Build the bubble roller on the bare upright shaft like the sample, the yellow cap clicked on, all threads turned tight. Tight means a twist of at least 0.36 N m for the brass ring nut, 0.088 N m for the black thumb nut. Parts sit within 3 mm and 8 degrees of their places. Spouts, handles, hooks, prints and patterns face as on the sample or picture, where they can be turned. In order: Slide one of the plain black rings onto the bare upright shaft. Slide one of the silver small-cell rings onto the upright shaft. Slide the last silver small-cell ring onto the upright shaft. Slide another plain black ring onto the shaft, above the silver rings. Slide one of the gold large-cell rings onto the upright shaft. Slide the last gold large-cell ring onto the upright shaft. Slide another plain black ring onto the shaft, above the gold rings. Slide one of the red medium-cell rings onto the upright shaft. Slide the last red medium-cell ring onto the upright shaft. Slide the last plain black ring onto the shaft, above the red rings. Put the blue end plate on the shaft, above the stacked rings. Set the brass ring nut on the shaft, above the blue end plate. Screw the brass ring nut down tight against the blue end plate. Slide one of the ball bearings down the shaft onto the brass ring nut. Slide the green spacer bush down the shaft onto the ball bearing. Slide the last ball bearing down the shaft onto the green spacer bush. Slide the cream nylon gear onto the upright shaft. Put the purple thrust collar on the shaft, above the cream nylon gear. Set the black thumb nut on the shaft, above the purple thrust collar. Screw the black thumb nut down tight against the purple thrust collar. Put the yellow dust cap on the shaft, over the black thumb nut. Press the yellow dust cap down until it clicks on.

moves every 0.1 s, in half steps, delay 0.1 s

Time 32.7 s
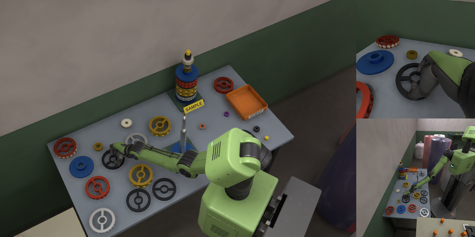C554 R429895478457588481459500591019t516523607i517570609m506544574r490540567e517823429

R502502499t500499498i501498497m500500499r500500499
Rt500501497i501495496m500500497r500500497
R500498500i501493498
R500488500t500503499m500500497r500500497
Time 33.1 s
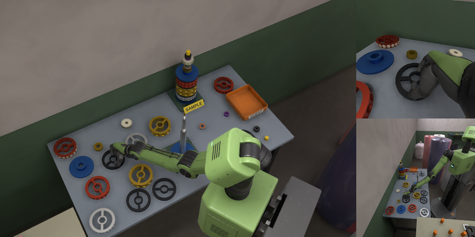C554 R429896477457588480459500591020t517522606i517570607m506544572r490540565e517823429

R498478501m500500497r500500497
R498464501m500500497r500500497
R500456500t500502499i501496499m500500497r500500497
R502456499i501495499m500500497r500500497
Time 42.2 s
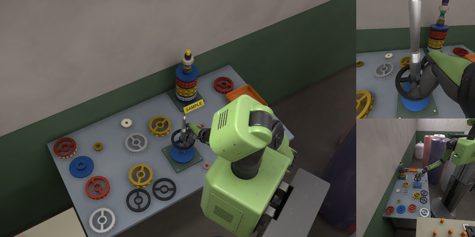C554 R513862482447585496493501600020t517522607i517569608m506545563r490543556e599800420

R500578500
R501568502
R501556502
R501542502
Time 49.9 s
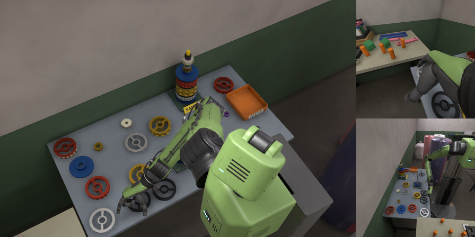C554 R459854394496582443401502510065t515493624i515603624m506544574r490541566e533773456

hold
Rt500501500i500499500
R492508503500504500500t500509502i500491502
R479522507501510502500t500513501i500488501
R465540510503518501500t500514501i500485501
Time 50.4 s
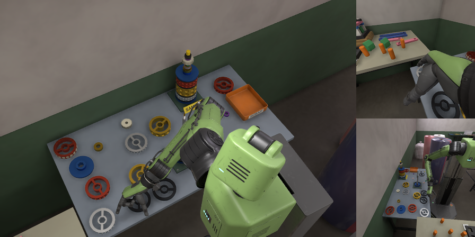C554 R458854394495582443401502511067t515491624i515602625m506544574r490541566e533774455

R452554514503524501500t500511500i500488500
R444562515503524501500t500511500i500488500
R441566513504524499500t500511500i500490500
R440566510503522497500t500503500i500497500r500500499
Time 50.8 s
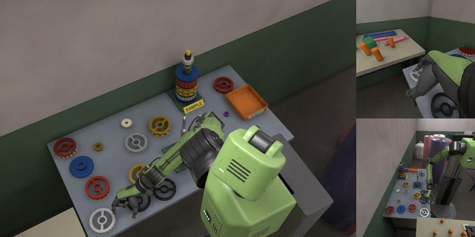C554 R448865397485583446404500526042t515507625i515584625m506544574r490541566e533785445

R438564510503522497500t500507499i500493499m500500497r500500497
R446554510503518497500t500502500i500498500m501500500r500499500
R460542505501514497500t500503500m500500501r500500501
R474526504501508497500t500502500i500497500m500500501r500500501
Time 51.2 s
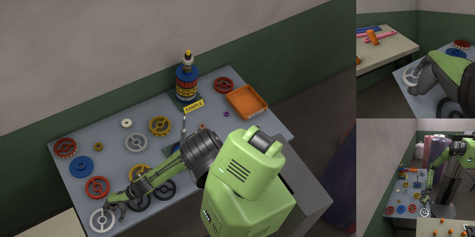C554 R436879399479584450409502541030t515515624i515576625m506544573r490540565e526797433

Rt500501500i500501500
R496500501i500501500
R500498500500500500500
hold
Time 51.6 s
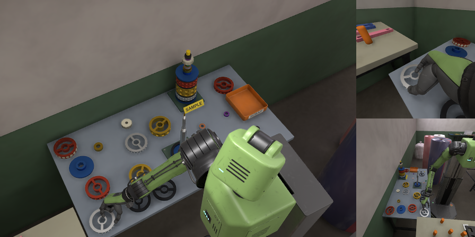C554 R432882400478585451410503544029t515516624i515577625m506544574r490540566e523799429

R487502504501502502500
R468506511501504502500
R460514511501504504500
R463526510503504503500
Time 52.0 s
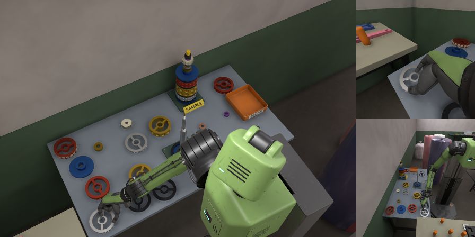C554 R429883401477585452411502546029t515516624i515577625m506544574r490540566e520800428

R475532506
R488532502
R498528501500502500500
R500524500
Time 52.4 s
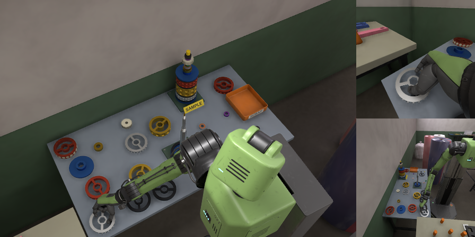C554 R424889402475585453412500547029t515516624i515577625m506544574r490540566e513802422

R500516500
hold
hold
Rt500501500i500499500
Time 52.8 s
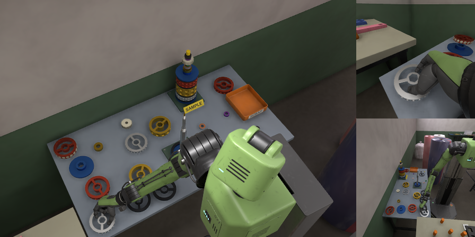C554 R424893402475585453412500548029t515516624i515577625m506544574r490540566e511803420

Rt500509500i500491500
Rt500512500i500488500
Rt500505500i500495500
Rt500505499i501495499
Rt501512497i502488497m500500497r500500497
Rt501519495i502482495
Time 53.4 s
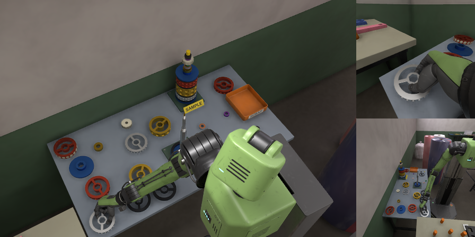C554 R424893402475585453412500548020t515522625i515571626m506544574r490540566e511803420

R500490500t501518495m500500497r500500497
R500476500t501520494i502480494m500500497r500500497
R498452501t502520495m500500497
R498428501500500500500m500500497r500500497
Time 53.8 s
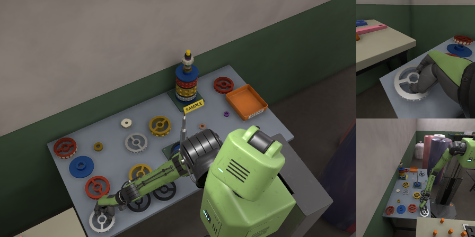C554 R424891403475585453412500548018t515524624i515570625m506544570r490540562e513803421

R497410499504500499500m500500497r500501497
R495400497505502496500
R490394495505504496500m500500497r500501498
R489394493508506497500
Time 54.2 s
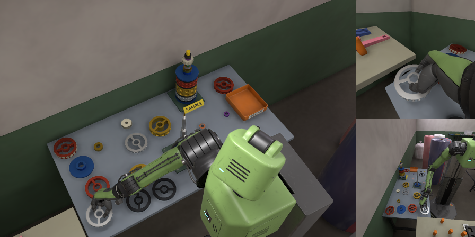C554 R423872403476586456413501549018t515524624i514570625m506544566r490541558e518796434

R489394493508508497500
R491396492510510499500m500501499r500501499
R495394491510512499500
R499394490511514501500
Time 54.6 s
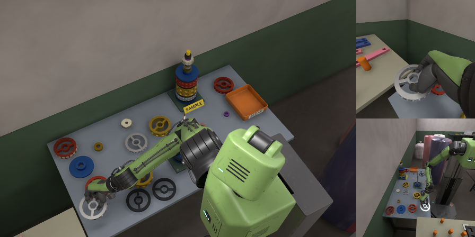C554 R420849402475590463416499554018t515524624i514570625m506544564r490542557e514788445

R501396489511516501500
R501396489511518503500
R503394489511518503500
R505396490511518503500
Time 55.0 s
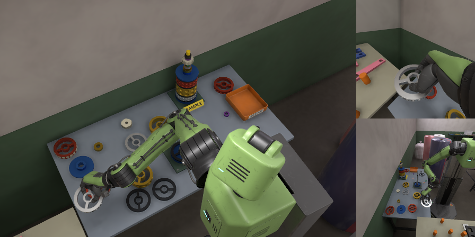C554 R420826401470592474423493564018t515524624i514570625m506545563r490543556e507782450

R506396494511520503500
R509396495511520503500
R509408497509516501500
R508428499506512500500
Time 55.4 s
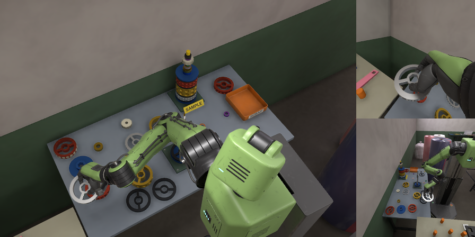C554 R422803400465593486434486573018t515524624i514570625m506545563r490543556e497783446

R504454501504508501500
hold
hold
hold
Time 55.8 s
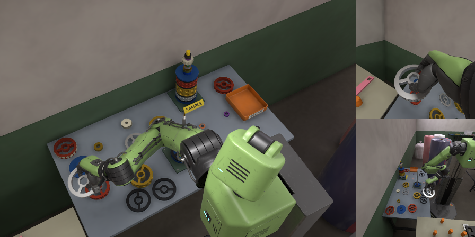C554 R423793400464593492438483577018t515524624i514570625m506545563r490543556e491784442

hold
B500500498
B500500493
B500500484
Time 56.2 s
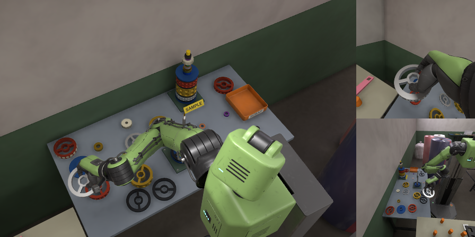C554 R423793400464593492438483577018t515524624i514570625m506545563r490543556e491784442

B500500475
R503498501 B500500468
R503498501 B500500461
B500500454
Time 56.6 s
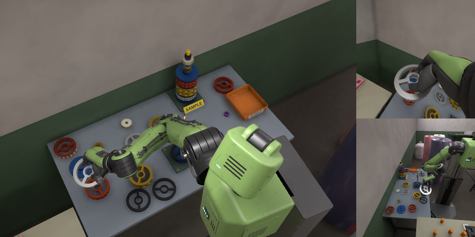C554 R427793411464593495445483582018t515524624i514570625m506545563r490543556e497784446

B500500447
B500500442
B500500437
Rt501520495 B500500432
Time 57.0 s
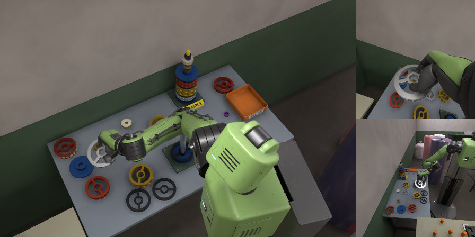C554 R438793431463593501459483590018t515524624i514570625m506545563r490543556e512784454

R502498499 B500500427
B500500424
B500500421
B500500419
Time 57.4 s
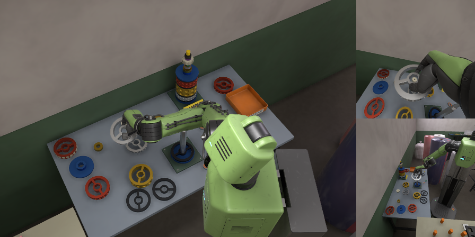C554 R458793454465593509480483597018t515524624i514570625m506545563r490543556e535784460

R502500499 B500500418
B500500418
B500500418
B500500419
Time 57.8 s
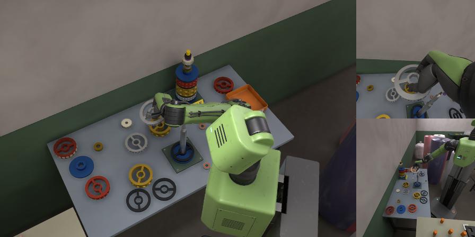C554 R486793475468593518505483598018t515524624i514570625m506545563r490543556e561784461

B500500421
B500500424
B500500427
B500500432
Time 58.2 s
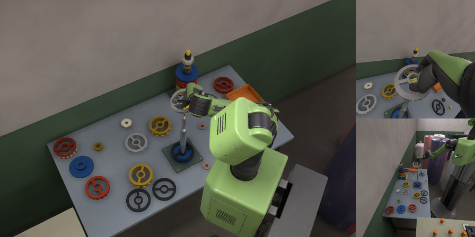C554 R516793487473593525528483594018t515524624i514570625m506545563r490543556e587784456

B500500436
B500500441
B500500447
R498498501 B500500454
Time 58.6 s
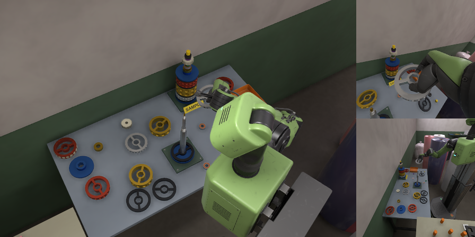C554 R542793492478593530546483587018t515524624i514570625m506545563r490543556e606784447

B500500461
B500500469
B500500476
R497498499 B500500483
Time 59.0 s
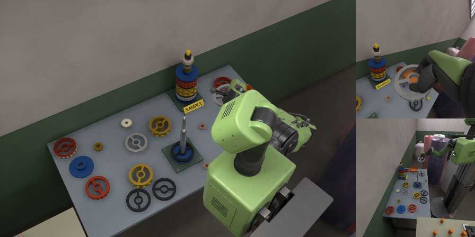C554 R557793492482593532555483582018t515524624i514570625m506545563r490543556e616784440

B500500491
hold
hold
R478500497499492504500 B500500500
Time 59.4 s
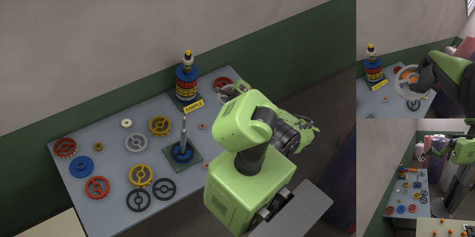C554 R560793492482593532557483580018t515524624i514570625m506545563r490543556e619784438

R456504494499482509500
R433506489497474511500
R415506484497470516500
R405508481498468518500
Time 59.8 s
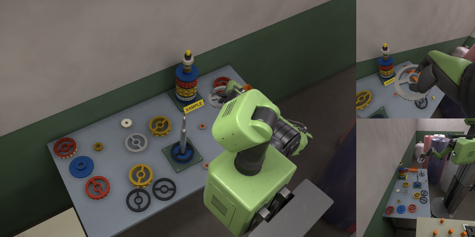C554 R549794490472592527546488588018t515524624i514570625m506545563r490543556e613790435

R403512480497470516500
R403516480495472516500
R402520478496474518500
R408528478495476516500
